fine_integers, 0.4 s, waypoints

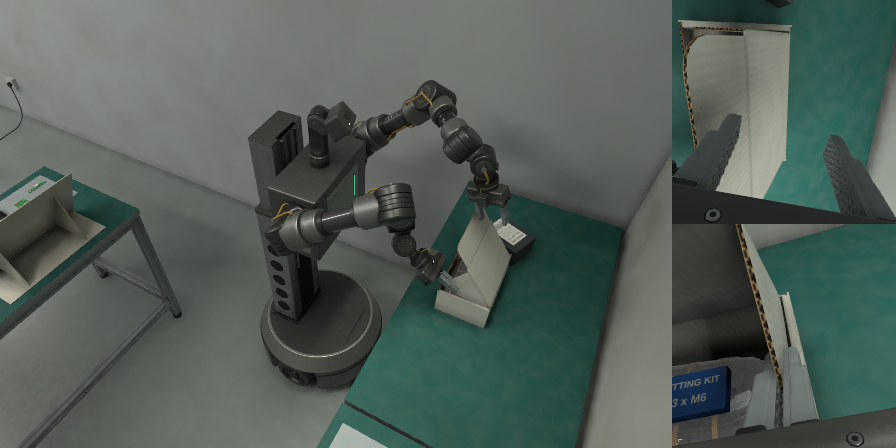R 572 -95 879, 87 -3 -49, -4 -100 -1, 2. L 611 60 1059, 32 1 -95, 92 -22 31, 66. Base. Camera 710 -1060 2097, -35 61 -71, 88 47 -3
57181,-9535,87910,27045,-626,15833,220,61144,6043,105879,22767,18300,3897,6640,0,0,0

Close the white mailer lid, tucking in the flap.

57210,-9529,87955,26969,-637,15948,120,60304,879,104800,21206,20746,2470,6640,6,-1,-1
